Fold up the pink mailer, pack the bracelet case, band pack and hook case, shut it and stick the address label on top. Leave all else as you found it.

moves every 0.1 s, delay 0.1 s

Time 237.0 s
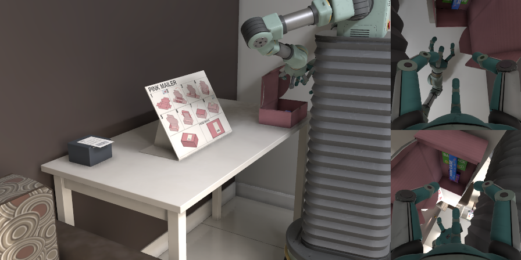C518 R631614793446575462565508424074t500456647i540523647m462522647e698529860 L609594756519548586405531504072t500544646i539478646m462478647e552537662

R523487512500492496500e528480496 L495496486494513503500
R519489510500493496500e529488494 L494496488496511503500
R518489510501493497500e532495491 L494496488496511503500
R518489509501493497500e534499489 L494496488496510503500
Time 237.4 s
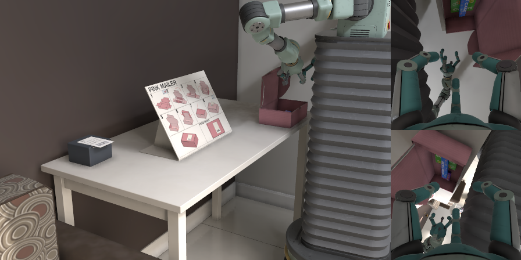C518 R640610798455578457572504431073t500456647i539522647m462522647e710521859 L608593751531555578405527518072t500544646i539478646m462478647e549524661

R518489508500493497500 L494495488496510503500
R501499498500500500500 L502499500501499500500
hold
hold
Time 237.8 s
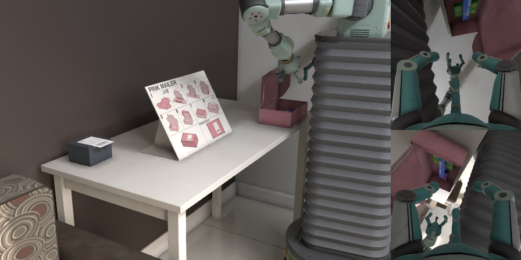C518 R643608800457579456575503434073t500456647i539522647m462522647e715520857 L605592748536559572407525527072t500544646i539478646m462478647e549516661

hold
hold
R501499499
R501499500
R500500502501499499500
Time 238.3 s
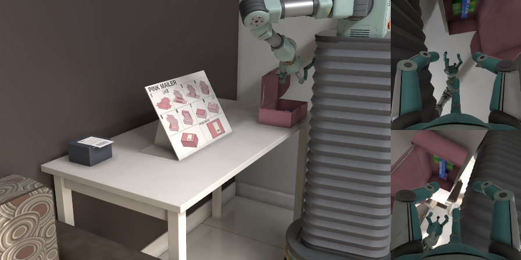C518 R643608800457579456574503433073t500456647i539522647m462522647e715520857 L607593749534557575406526523072t500544646i539478646m462478647e549520661

R499501505503499498500
R497503509505499497500
R495505513506499495500
R494506517507499494500e487500503
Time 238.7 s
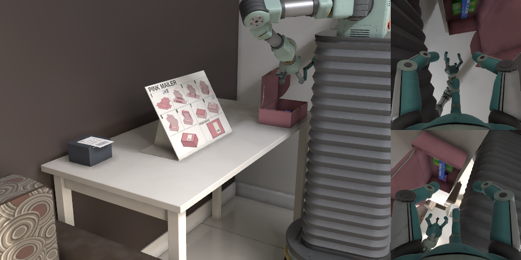C518 R642609801459581458575504434073t500456647i539522647m462522647e714520858 L607593750534557575406526523072t500544646i539478646m462478647e549520661

R492505520508498493500e486501504
R492505522508498492500e484503503
R490504523509498491500e480501505
R489502524509498490500e477503504
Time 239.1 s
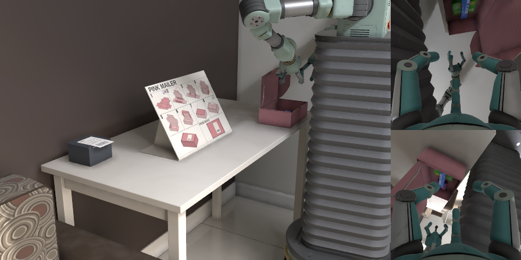C518 R640611808466587464577503436073t500456647i539522647m462522647e710520859 L607593750534557575406526523072t500544646i539478646m462478647e549520661

R487499523509497489500e477506504
R486497521508496488500e475508504
R485494518507496488500e475509504
R484491515505495489500e473509503
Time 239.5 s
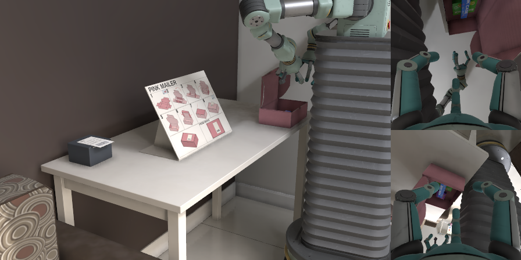C518 R636612817479594472579499439073t500456647i539522647m462522647e703522860 L607593750534557575406526523072t500544646i539478646m462478647e549520661

R483487511504495489500e473509503
R483485508502494489500e474512502
R484482504500493489500e474514501
R485480501498492490500e476519499
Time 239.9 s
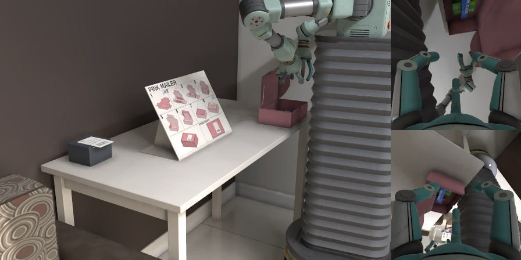C518 R631609822493597476582492443073t500456647i539522647m462522647e695525861 L607593750534557575406526523072t500544646i539478646m462478647e549520661

R486478497496491491500e476520498
R487476496494490493500e479520497
R488475495492490494500e480521496
R490474495491489495500e482520496
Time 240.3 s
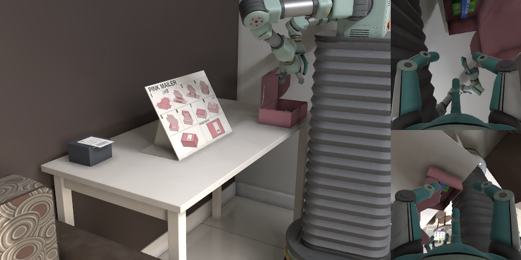C518 R626602822506596472585480452073t500456647i539522647m462522647e688531861 L607593750534557575406526523072t500544646i539478646m462478647e549520661

R491475494491489497500e483521495
R493476495491489498500e484522494
R494478496490489500500e487520494
R495480497490489501500e489519494
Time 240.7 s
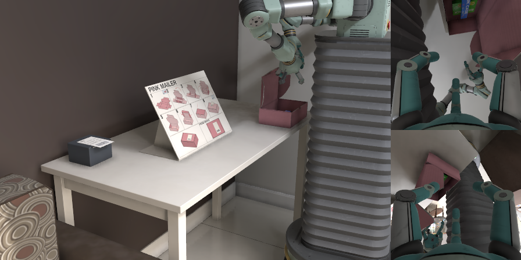C518 R623594820515592463590472466073t500456647i539522647m462522647e683538860 L607593749534557575406526523072t500544646i539478646m462478647e549520661

R496482499490490502500e490518494
R497484500491491503500e492517494
R498487500492492503500e493516494
R499489500493493503500e494515494
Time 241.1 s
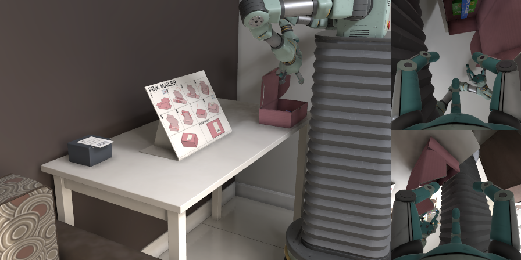C518 R621588820518587454594470481073t500456647i539522647m462522647e680544858 L607593749534557575406526523072t500544646i539478646m462478647e549520661

R499491500495494503500e494512495
R500493501496496502500e495509496
R500495500497497502500
hold
